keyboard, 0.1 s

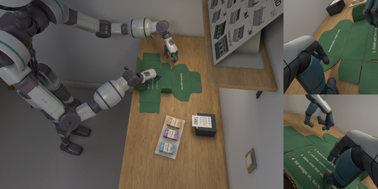R 75 1330 1092, 21 93 29, 88 -31 36, 33, tips 22 33 152, 30 86 155, 6 86 154. L 220 1321 1276, 7 99 -9, -59 11 80, 25, tips 24 -26 134, 25 -89 135, 9 -55 93. Base. Camera 2220, 0 81 59, 100 0 0

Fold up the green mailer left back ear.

R> z4 thumb -1 -1 1 L> f2 w1 x1 index 1 0 0 middle 0 1 1
